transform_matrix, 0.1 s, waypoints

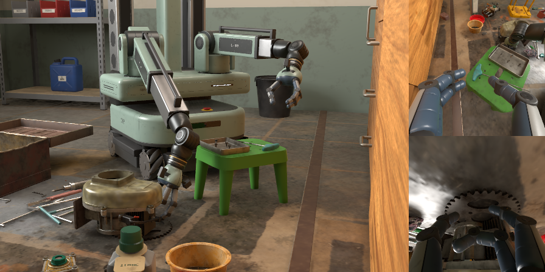R 632 -357 37, 11 -50 -86, 98 21 0, 27, tips 0 -41 147, 12 29 147, -12 -21 97. L 609 121 341, 42 -60 -68, -82 -57 0, 40, tips 0 29 145, 12 -28 147, -12 -28 147. Camera 1989 -900 585, -87 45 -21, 46 89 0
right matrix: -0.176 0.979 0.107 0.632 0.840 0.205 -0.502 -0.357 -0.514 0.001 -0.858 0.037; gripper: 0.027; thumb: 0.000 -0.041 0.147; index: 0.012 0.029 0.147; middle: -0.012 -0.021 0.097
left matrix: 0.389 -0.819 0.423 0.609 -0.558 -0.574 -0.599 0.121 0.733 -0.003 -0.681 0.341; gripper: 0.040; thumb: 0.000 0.029 0.145; index: 0.012 -0.028 0.147; middle: -0.012 -0.028 0.147

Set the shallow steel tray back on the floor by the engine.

right matrix: -0.177 0.980 0.087 0.630 0.851 0.197 -0.486 -0.349 -0.494 -0.012 -0.869 0.037; gripper: 0.023; thumb: 0.000 -0.035 0.145; index: 0.012 0.029 0.146; middle: -0.012 -0.022 0.097
left matrix: 0.390 -0.817 0.424 0.609 -0.557 -0.576 -0.598 0.122 0.733 -0.003 -0.680 0.341; middle: -0.012 -0.028 0.146
